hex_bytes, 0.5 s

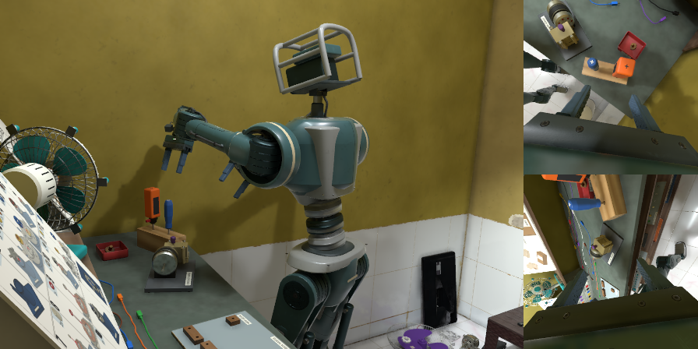R -102 354 1581, -50 70 -51, 49 71 51, 90. L -323 306 1648, -21 93 -28, -80 0 60, 70. Base. Camera 1440, 1 19 98, 100 -3 0

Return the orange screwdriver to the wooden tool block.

done
